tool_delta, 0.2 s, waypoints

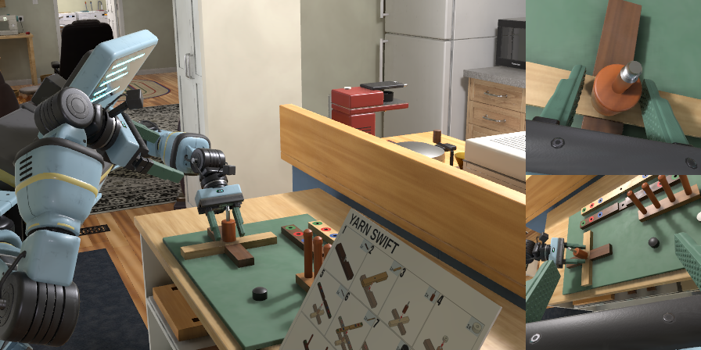R -188 316 1231, 64 50 59, 43 41 -81, 110. L -103 626 1649, 27 71 -66, -92 -1 -38, 52. Base. Camera 682, -1 28 96, 100 3 0

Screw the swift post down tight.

R500501500 L503499496500469500500 B500500500
